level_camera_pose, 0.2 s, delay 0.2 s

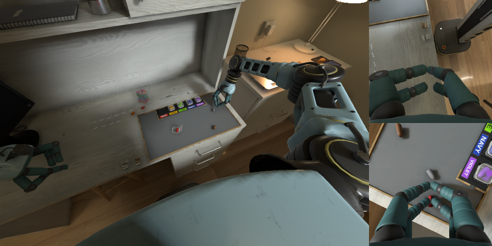R 196 533 475, -26 92 -30, -76 0 65, 0, tips 19 -7 129, 19 6 129, -19 8 130, -19 -9 129. L -383 398 93, 41 91 9, 20 0 -98, 0, tips 1 0 132, 19 -13 105, -19 -13 106, -19 12 105. Base. Head -22 57. Camera 562, 0 84 54, 100 0 0
R549633369474592470424500565000t500500500i500500500m500500500r500500500 L404600273541591509520500402000t500500500i500500500m500500500r500500500 B500500500 E500500

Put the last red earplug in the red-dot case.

R548623368t500507497i500488494m500487494r500512494 Lr500500501
